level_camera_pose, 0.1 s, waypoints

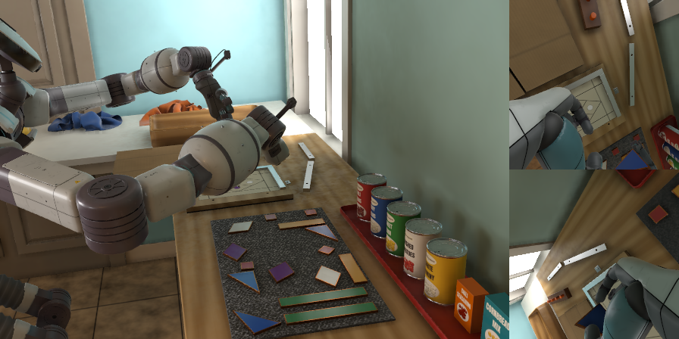R -2 455 1462, -30 0 95, 42 90 13, 25, tips 24 27 134, 26 89 136, 9 55 79. L -91 428 1572, 39 26 -89, -8 -95 -31, 19, tips 24 -31 133, 26 -85 135, 8 -55 93. Camera 641, -2 35 94, 100 6 0
R500614616470500595542590513025t500500500i500500500m500500500 L477607643539526411492405469019t500500500i500500500m500500500

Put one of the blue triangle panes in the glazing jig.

R500610624479484597529593521010t502521492i503479491 L485609631549514414492402480019
